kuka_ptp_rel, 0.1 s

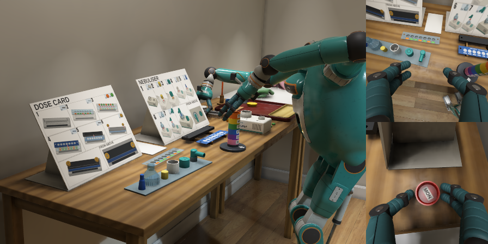R joints 44 51 -12 69 81 -79 29, 569 -346 26, 25 50 -83, 90 -43 1, 53, tips 0 -35 145, 12 35 146, -12 35 146. L joints 45 111 -39 130 -97 37 -60, 451 342 203, 58 -21 -79, -34 -94 0, 65, tips 0 42 146, 12 -40 147, -12 -40 147. Torso joints 466. Base. Camera 527 2021 602, 5 -97 -25, -100 -6 3

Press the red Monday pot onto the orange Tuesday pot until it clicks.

R: GRIP(56.7)
R: SET_thumb({thumb_x 0.0, thumb_y 2.4, thumb_z -0.1})
R: SET_index({index_x 0.0, index_y -2.6, index_z -0.1})
R: SET_middle({middle_x 0.0, middle_y -2.6, middle_z -0.1})
L: GRIP(65.4)
